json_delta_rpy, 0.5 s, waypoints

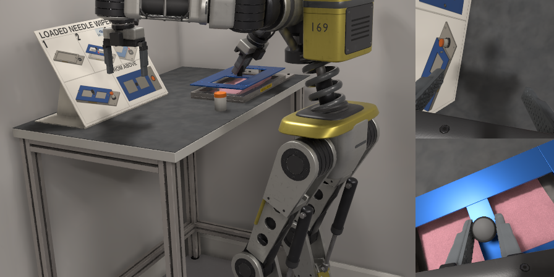R 442 -253 68, 57 1 -82, 1 -100 0, 29. L 493 198 141, 0 0 -100, -98 -19 0, 110. Base. Camera -816 1357 485, 63 -72 -31, -76 -65 -4

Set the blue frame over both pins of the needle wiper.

{"right": {"position": {"x": -0.6, "y": -0.3, "z": -21.6}, "rotation": {"roll": 0.0, "pitch": -0.1, "yaw": 0.0}, "grip": 0.00}, "left": {"position": {"x": -0.4, "y": 0.0, "z": -0.2}}}
